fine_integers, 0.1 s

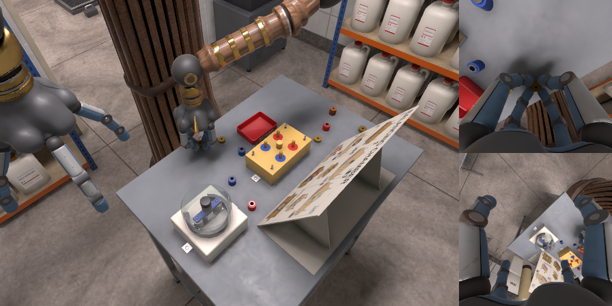R 412 -628 372, 0 0 -100, 10 99 0, 195, tips 0 -110 179, 109 0 179, 0 109 179, -109 0 179. L 329 -255 41, 0 0 -100, 5 -100 0, 21, tips 0 21 178, 20 0 178, 0 -19 179, -21 0 178. Base. Camera 868 -687 816, -43 46 -78, 76 65 -5
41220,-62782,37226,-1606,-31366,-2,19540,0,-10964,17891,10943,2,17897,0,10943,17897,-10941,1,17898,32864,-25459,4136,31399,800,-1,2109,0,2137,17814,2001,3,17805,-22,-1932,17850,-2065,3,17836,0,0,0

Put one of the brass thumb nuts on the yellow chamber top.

41214,-62780,37227,-1607,-31367,-1,19540,0,-10956,17894,10935,2,17900,0,10936,17900,-10936,2,17900,33615,-25228,7565,30758,6365,-21,609,0,1447,17463,995,-10,17302,-35,-767,17229,-907,-15,17245,0,-9,-4
